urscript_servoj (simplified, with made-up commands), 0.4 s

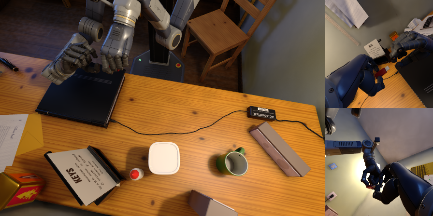R joints 22 45 -19 51 139 -94 -102, 556 -112 232, 19 98 0, -26 5 96, 10, tips 17 29 106, 18 64 108, 6 43 74, -10 40 66, -22 39 60. L joints -30 57 -6 89 -15 -96 16, 570 -55 220, 26 -4 -96, -95 18 -26, 6, tips 18 -32 107, 18 -60 108, 7 -45 63, -10 -43 56, -22 -41 51. Torso joints 445. Base. Camera 854 127 631, -39 -2 -92, -14 99 3
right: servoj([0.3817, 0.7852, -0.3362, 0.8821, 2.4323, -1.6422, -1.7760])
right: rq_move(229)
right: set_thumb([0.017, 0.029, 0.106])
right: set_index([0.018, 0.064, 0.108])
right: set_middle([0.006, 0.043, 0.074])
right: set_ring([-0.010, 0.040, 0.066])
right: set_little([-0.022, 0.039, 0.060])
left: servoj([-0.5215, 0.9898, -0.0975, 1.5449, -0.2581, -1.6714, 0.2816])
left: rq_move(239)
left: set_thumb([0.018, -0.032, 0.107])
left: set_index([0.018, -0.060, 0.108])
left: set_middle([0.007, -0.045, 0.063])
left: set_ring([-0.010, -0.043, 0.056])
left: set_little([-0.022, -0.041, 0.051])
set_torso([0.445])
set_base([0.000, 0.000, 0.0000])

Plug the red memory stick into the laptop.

right: servoj([0.3805, 0.7843, -0.3361, 0.8839, 2.4318, -1.6403, -1.7761])
right: set_index([0.018, 0.065, 0.108])
right: set_middle([0.006, 0.044, 0.074])
right: set_little([-0.021, 0.039, 0.060])
left: servoj([-0.5178, 0.9875, -0.0956, 1.5496, -0.2555, -1.6721, 0.2770])
left: rq_move(255)
left: set_thumb([0.017, -0.040, 0.103])
left: set_index([0.020, -0.049, 0.102])
left: set_ring([-0.011, -0.042, 0.056])
set_base([0.000, 0.000, -0.0001])
